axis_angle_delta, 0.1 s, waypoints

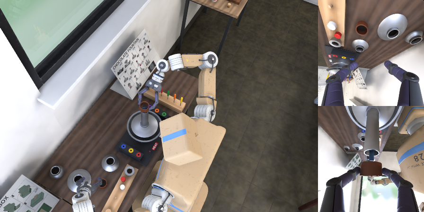R 337 -157 366, 1 80 -60, -100 1 0, 49, tips 0 -33 146, 0 33 147. L 404 297 198, 32 -56 -76, 87 50 0, 65, tips 0 41 146, 0 -40 147. Base. Camera -33 489 1647, 20 -46 -87, -87 -48 5

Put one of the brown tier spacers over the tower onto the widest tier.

right position: -0.4 -0.4 -2.3; rotation: -0.04 0.85 -0.52 0.1; gripper: 3.5; thumb: 0.0 0.6 -0.1; index: 0.0 -0.9 -0.1
left position: 0.0 0.0 0.0; gripper: 6.5; thumb: 0.0 0.1 0.0
base: 0.1 0.0 0.0
